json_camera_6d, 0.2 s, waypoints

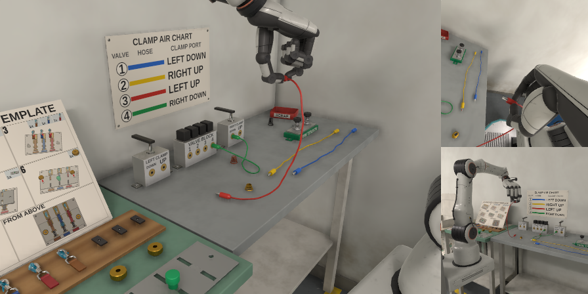R 151 -146 830, 13 89 43, 91 -29 31, 0, tips 24 51 154, 27 77 156, 9 64 89, -14 61 80, -31 60 72. Base. Camera 479, 0 -93 -38
{"arm": {"position": [0.151, -0.146, 0.830], "rotation": [-0.404, -0.351, 0.845, 0.905, -0.286, 0.314], "gripper": 0.000, "thumb": [0.024, 0.051, 0.154], "index": [0.027, 0.077, 0.156], "middle": [0.009, 0.064, 0.089], "ring": [-0.014, 0.061, 0.080], "little": [-0.031, 0.060, 0.072]}, "base": [0.000, 0.000, 0.000]}

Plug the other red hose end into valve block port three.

{"arm": {"position": [0.090, -0.088, 0.905], "rotation": [-0.634, -0.301, 0.712, 0.759, -0.418, 0.499], "gripper": 0.000, "thumb": [0.029, 0.079, 0.138], "index": [0.032, 0.052, 0.139], "middle": [0.009, 0.064, 0.089], "ring": [-0.015, 0.061, 0.080], "little": [-0.030, 0.058, 0.073]}, "base": [0.000, 0.000, 0.000]}
